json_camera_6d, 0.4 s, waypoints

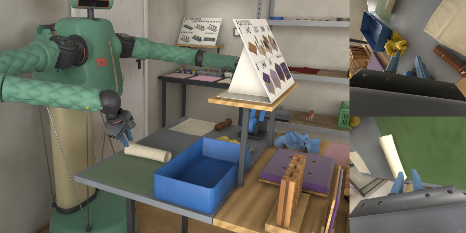R -184 97 1325, 23 71 66, -44 69 -58, 22. L 282 -101 1725, -40 84 -37, 6 42 90, 41. Base. Camera 1385, 2 -96 -28
{"right": {"position": [-0.184, 0.097, 1.325], "rotation": [0.868, 0.156, -0.472, -0.438, 0.687, -0.580], "gripper": 0.022}, "left": {"position": [0.282, -0.101, 1.725], "rotation": [-0.914, -0.342, 0.217, 0.057, 0.422, 0.905], "gripper": 0.041}, "base": [0.000, 0.000, 0.000]}

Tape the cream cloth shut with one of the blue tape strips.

{"right": {"position": [-0.184, 0.097, 1.325], "rotation": [0.868, 0.156, -0.472, -0.438, 0.687, -0.580], "gripper": 0.022}, "left": {"position": [0.417, -0.087, 1.805], "rotation": [-0.879, -0.150, 0.452, 0.351, 0.438, 0.828], "gripper": 0.031}, "base": [0.000, 0.000, 0.000]}
